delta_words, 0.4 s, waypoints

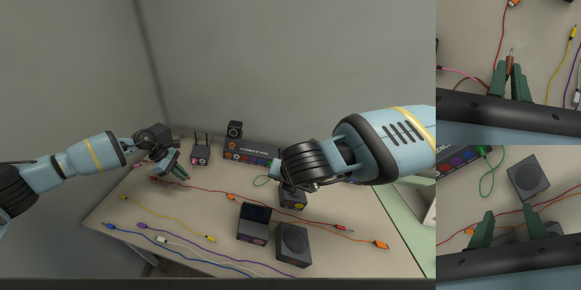R 216 385 281, 25 86 45, 88 0 -48, 45. L -137 477 370, 57 82 -10, -18 0 -98, 10. Base. Head 0 40. Camera 589, 0 64 76, 100 0 0

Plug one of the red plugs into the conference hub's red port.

R right 51 down 26 near 15 cw 17 tipright 1 L left 14 up 4 near 4 tipnear 1 ccw 1 close 10 B500500500
